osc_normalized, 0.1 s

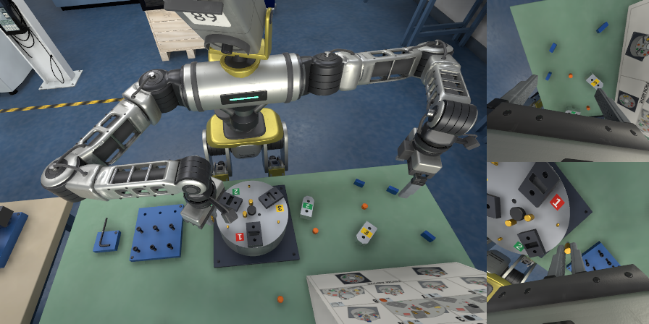R 341 -119 152, -1 -1 -100, 86 -52 0, 12. L 289 400 183, 0 0 -100, 93 -36 0, 110. Base. Camera 610 -21 757, -59 0 -81, 9 99 -6

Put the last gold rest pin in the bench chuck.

[-0.017, 0.142, 0.010, 0.000, 0.000, 0.000, 1.00, 0.000, 0.000, 0.000, 0.000, 0.000, 0.000, -1.00, 0.000, 0.000, 0.000]
